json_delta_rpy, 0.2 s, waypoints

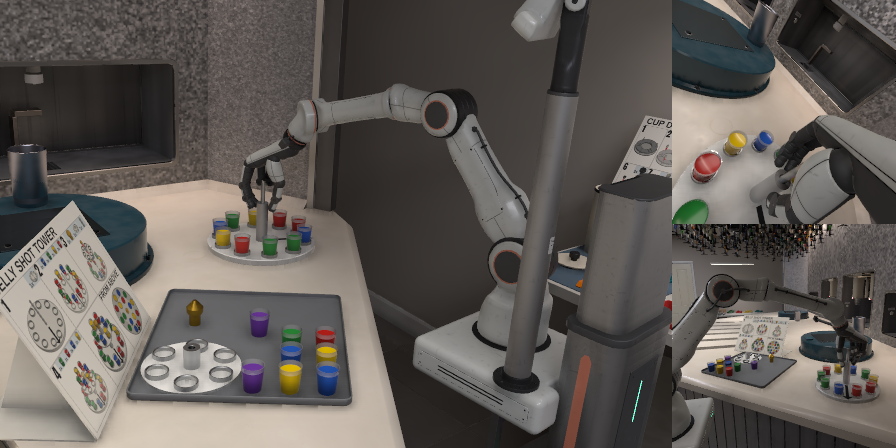R 805 138 125, 0 0 -100, 94 34 0, 40, tips 22 36 177, 34 97 178, 10 97 178, -14 57 93, -30 55 84. Camera -687 1247 719, 69 -64 -33, -66 -74 6

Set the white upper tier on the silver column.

{"arm": {"position": {"x": -0.9, "y": 1.0, "z": 39.9}, "rotation": {"roll": 0.0, "pitch": -0.1, "yaw": 0.0}, "grip": 0.30, "thumb": {"thumb_x": 0.1, "thumb_y": 0.1, "thumb_z": 0.0}, "index": {"index_x": 0.0, "index_y": -0.7, "index_z": 0.0}, "middle": {"middle_x": 0.0, "middle_y": -0.1, "middle_z": 0.0}, "ring": {"ring_x": 0.0, "ring_y": 0.1, "ring_z": 0.2}, "little": {"little_x": 0.0, "little_y": 0.1, "little_z": -0.7}}}
